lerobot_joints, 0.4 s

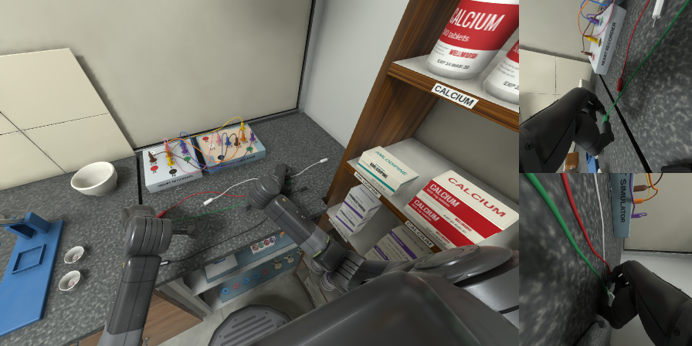R joints 13 13 -25 104 -41 -90 9, 457 -305 2, -4 -75 -67, 99 -12 8, 1, tips 17 35 105, 19 58 108, 6 43 67, -10 40 60, -21 40 54. L joints 11 8 -29 120 -32 -95 3, 427 196 42, 11 56 -82, -99 9 -7, 2, tips 18 -34 106, 19 -58 108, 7 -45 63, -10 -43 56, -22 -41 51. Torso joints 380. Base. Camera 64 -30 571, 62 -25 -74, -37 -93 0
{"right_j1.pos": 13.1, "right_j2.pos": 13.3, "right_j3.pos": -24.7, "right_j4.pos": 103.6, "right_j5.pos": -40.5, "right_j6.pos": -89.6, "right_j7.pos": 9.3, "right_grip.pos": 1, "right_thumb_x.pos": 17.5, "right_thumb_y.pos": 34.6, "right_thumb_z.pos": 105.2, "right_index_x.pos": 19.1, "right_index_y.pos": 58.4, "right_index_z.pos": 107.8, "right_middle_x.pos": 6.3, "right_middle_y.pos": 43.4, "right_middle_z.pos": 67.3, "right_ring_x.pos": -9.6, "right_ring_y.pos": 40.0, "right_ring_z.pos": 59.6, "right_little_x.pos": -21.1, "right_little_y.pos": 39.7, "right_little_z.pos": 54.0, "left_j1.pos": 11.2, "left_j2.pos": 7.9, "left_j3.pos": -29.2, "left_j4.pos": 119.8, "left_j5.pos": -31.9, "left_j6.pos": -95.1, "left_j7.pos": 3.2, "left_grip.pos": 2, "left_thumb_x.pos": 18.1, "left_thumb_y.pos": -33.9, "left_thumb_z.pos": 106.0, "left_index_x.pos": 18.6, "left_index_y.pos": -57.6, "left_index_z.pos": 108.2, "left_middle_x.pos": 6.6, "left_middle_y.pos": -44.6, "left_middle_z.pos": 63.3, "left_ring_x.pos": -10.0, "left_ring_y.pos": -43.0, "left_ring_z.pos": 56.0, "left_little_x.pos": -21.9, "left_little_y.pos": -41.3, "left_little_z.pos": 51.0, "t1.pos": 380.5, "forward.pos": 0.0, "left.pos": 0.0, "turn_left.pos": 0.0}

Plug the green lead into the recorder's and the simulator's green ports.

{"right_j1.pos": 15.2, "right_j2.pos": 12.2, "right_j3.pos": -23.2, "right_j4.pos": 107.5, "right_j5.pos": -39.2, "right_j6.pos": -93.2, "right_j7.pos": 6.2, "right_grip.pos": 0, "right_thumb_x.pos": 18.0, "right_thumb_y.pos": 39.5, "right_thumb_z.pos": 103.9, "right_index_x.pos": 19.5, "right_index_y.pos": 51.2, "right_index_z.pos": 104.5, "right_middle_x.pos": 6.3, "right_middle_y.pos": 43.9, "right_middle_z.pos": 63.4, "right_ring_x.pos": -10.1, "right_ring_y.pos": 41.4, "right_ring_z.pos": 56.4, "right_little_x.pos": -21.2, "right_little_y.pos": 40.8, "right_little_z.pos": 51.8, "left_j1.pos": 14.1, "left_j2.pos": 6.0, "left_j3.pos": -28.3, "left_j4.pos": 121.9, "left_j5.pos": -31.4, "left_j6.pos": -98.7, "left_j7.pos": 1.1, "left_grip.pos": 0, "left_thumb_x.pos": 18.5, "left_thumb_y.pos": -37.2, "left_thumb_z.pos": 104.8, "left_index_x.pos": 19.3, "left_index_y.pos": -53.7, "left_index_z.pos": 106.0, "left_middle_x.pos": 6.6, "left_middle_y.pos": -44.4, "left_middle_z.pos": 63.0, "left_ring_x.pos": -10.2, "left_ring_y.pos": -43.3, "left_ring_z.pos": 55.9, "left_little_x.pos": -21.2, "left_little_y.pos": -40.5, "left_little_z.pos": 51.7, "t1.pos": 380.5, "forward.pos": 0.0, "left.pos": 0.0, "turn_left.pos": 0.0}
